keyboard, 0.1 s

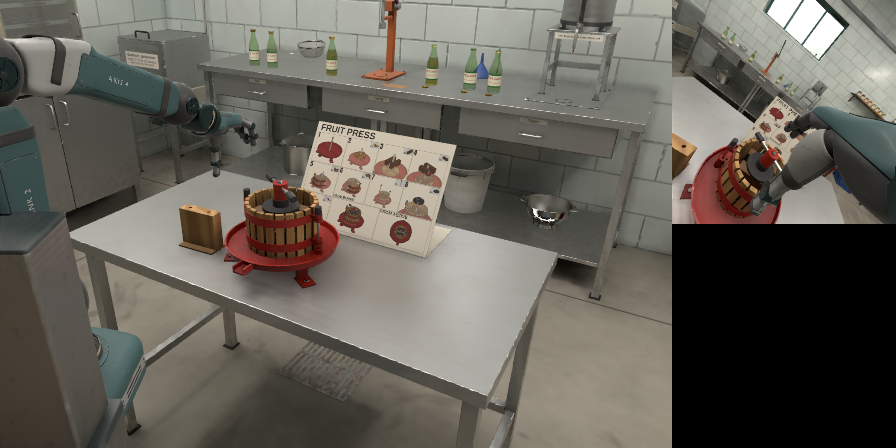R -221 403 1156, 9 94 34, 49 -34 81, 96, tips 15 -12 123, 21 106 124, 4 106 125. Base. Camera 716, 0 44 90, 100 -1 0

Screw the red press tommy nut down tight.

esc
